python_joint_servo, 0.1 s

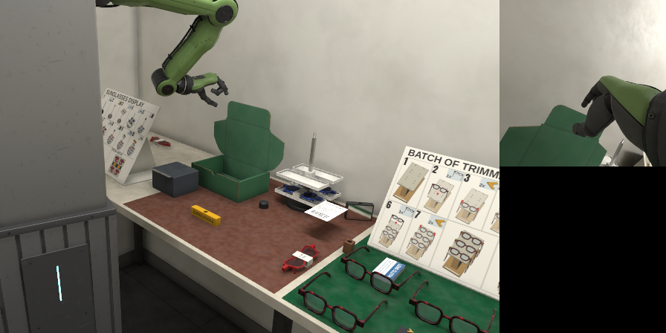R joints -62 86 118 -111 156, 210 -615 313, 4 -71 -70, -7 -70 71, 24, tips 15 20 124, 15 74 125, 6 44 74, -10 40 66. Torso joints 899. Base. Camera -1002 117 578, 76 -55 -34, -57 -82 7
arm.servo_j([-1.077, 1.499, 2.054, -1.938, 2.723])
arm.gripper.move(0.024)
arm.move_thumb(0.015, 0.020, 0.124)
arm.move_index(0.015, 0.074, 0.125)
arm.move_middle(0.006, 0.044, 0.074)
arm.move_ring(-0.010, 0.040, 0.066)
torso.move(0.899)
base.move(0.000, 0.000, 0.000)

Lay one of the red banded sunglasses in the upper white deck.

arm.servo_j([-1.069, 1.497, 2.053, -1.935, 2.712])
arm.gripper.move(0.025)
arm.move_thumb(0.015, 0.019, 0.124)
arm.move_index(0.015, 0.075, 0.125)
arm.move_ring(-0.010, 0.041, 0.065)
base.move(0.011, 0.000, -0.003)
